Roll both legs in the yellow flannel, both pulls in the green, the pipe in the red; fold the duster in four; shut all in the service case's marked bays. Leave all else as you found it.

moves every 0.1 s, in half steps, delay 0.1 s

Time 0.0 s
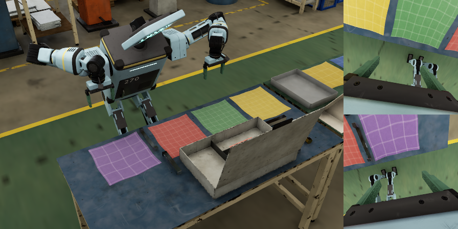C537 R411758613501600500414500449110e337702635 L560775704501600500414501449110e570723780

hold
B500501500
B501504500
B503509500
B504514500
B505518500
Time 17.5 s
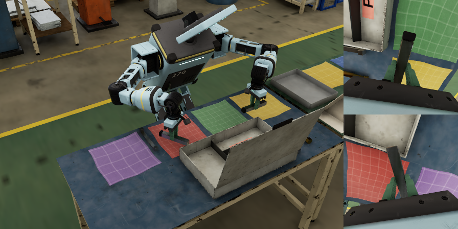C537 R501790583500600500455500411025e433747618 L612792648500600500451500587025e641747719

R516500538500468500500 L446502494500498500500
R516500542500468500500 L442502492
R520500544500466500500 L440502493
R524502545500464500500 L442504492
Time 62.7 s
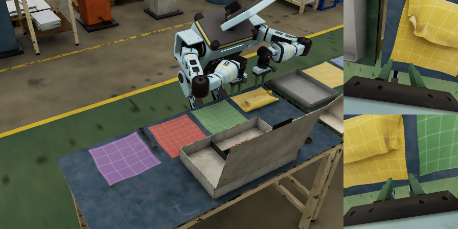C537 R596807703500600500414500448042e537761653 L638807728500600500414500448043e705759763

R501516513 L499518508
R500518515 L499520508
R500520515 L497518507
R499520513 L498518505
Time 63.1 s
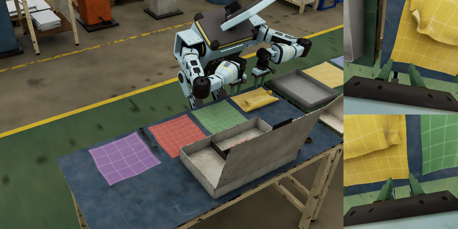C537 R595811706500600500414500448042e539765654 L637811730500600500414500448043e705761764

R499516508 L498516504
R500512504 L499514502
R501510503 L500510500e502498501
R500510500e499496497 L500508500
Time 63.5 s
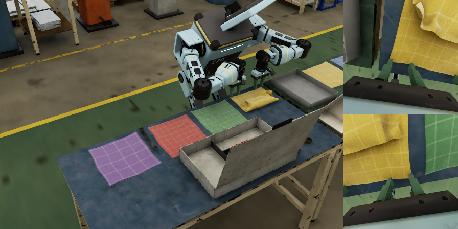C537 R595814707500600500414500448042e539766655 L637814730500600500414500448043e705763765

R500508500e499494497 L500508500
R500504500e500502500 L500506500
R500504500
L500502500
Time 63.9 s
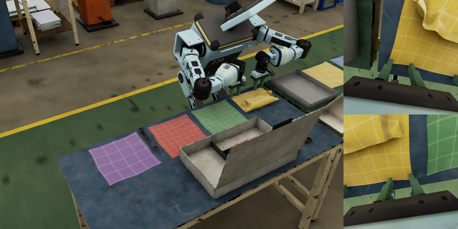C537 R595815707500600500414500448042e539767654 L637815730500600500414500448043e705763765

hold
hold
R502500501500500500496 L499502497500500500495
R504500502500500500490 L497502497500500500490
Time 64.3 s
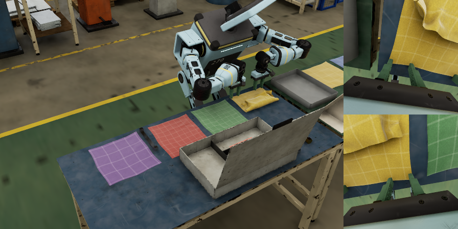C537 R595816707500600500414500448038e540767654 L637816730500600500414500448038e705763764

R504500502
R504500502500500500494 L496502498500500500493
R504500502
R504502502500500500495 L496502498500500500495
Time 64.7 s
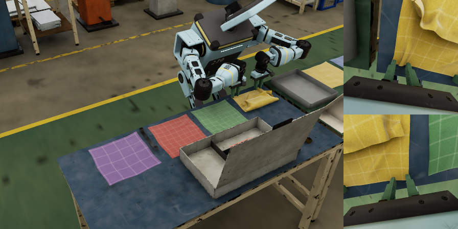C537 R596815708500600500414500448026e541767655 L636816730500600500414500448026e705763763

R504502502 L496502498
R504500502500500500494 L495502498500500500494
R504500502
R504500502500500500495 L497502497500500500495
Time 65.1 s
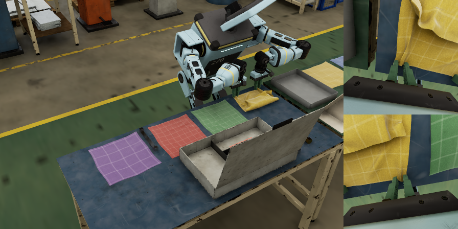C537 R597816708500600500414500448015e541767655 L635816730500600500414500448015e704764763

R503500503 L497502497
R505500504500500500497 L496502498500500500497
L496502498
R504502502500500500495 L496502498
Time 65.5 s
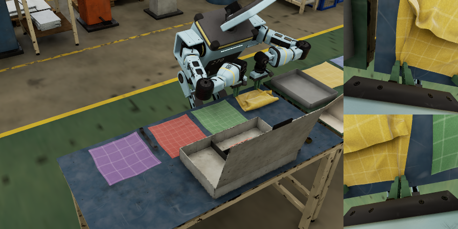C537 R598815709500600500414500448005e543767655 L635816729500600500414500448008e704764762

R504502502 L495502498
R504500502 L495502498
hold
hold
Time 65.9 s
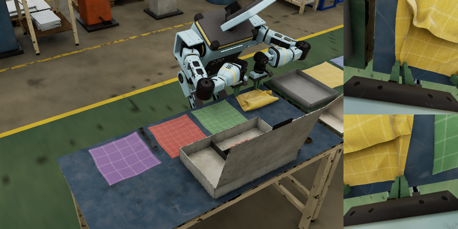C537 R598815709500600500414500448002e544767655 L634816729500600500414500448008e703764761

hold
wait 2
R501494498502500501500 L501494498502500501500
R502486496 L502486496504500502500
R502476495504500502500 L504476495504500502500
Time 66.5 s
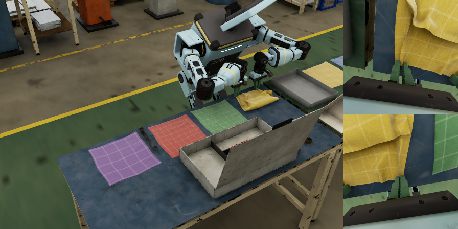C537 R599815709500600501415500448002e543766655 L634815728500600501415500448008e703763760

R504470491505500502500 L505470493505500504500
R503468488507500505500 L506468492507500505500
R503468488507500505500 L506470492507500503500
R505472489507500505500 L507472490507500503500
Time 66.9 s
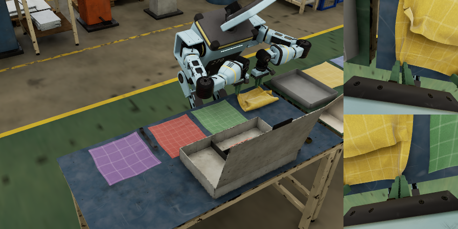C537 R599809707498600504415500448002e543764655 L635809727497600504414500448008e704760761

R506476485507500505500 L508476488507500503500
R509476484507500503500 L508478486507500503500
R510478483507500503500 L507478484507500503500
R509480480508500506500 L508478482508500506500
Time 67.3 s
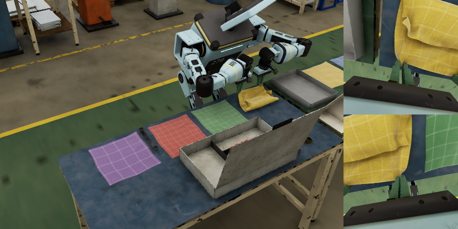C537 R601803704494599509415500448002e542761654 L637803725494599510414500448008e704758760

R509480480508500506500 L509480480508500506500
R512482479508500506500 L512484479509500504500
R512484477507500503500 L512484479509500504500
R512486477509500504500e500490500 L512486479508500506500
